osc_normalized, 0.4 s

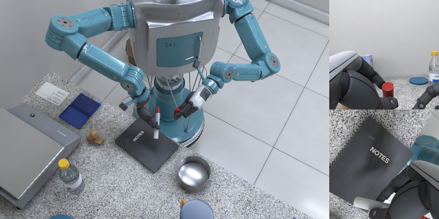R 510 -183 115, 67 49 -56, -53 -20 -82, 5, tips 17 30 125, 17 56 126, 7 45 63. L 522 -106 194, 9 -75 -65, -84 29 -46, 4, tips 16 -33 124, 16 -60 125, 7 -45 62. Camera 1156 -309 1259, -52 13 -84, 22 98 1

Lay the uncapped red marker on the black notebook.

[0.016, -0.054, -0.062, -0.256, -0.284, 0.242, 1.00, 0.000, 0.000, 0.000, 0.000, 0.000, 0.000, 0.000, 0.000, 0.000, 0.350, 0.128, -0.134, 0.028, 0.224, 0.159, 1.00, 0.000, 0.000, 0.000, 0.000, 0.000, 0.000, 0.000, 0.000, 0.000]
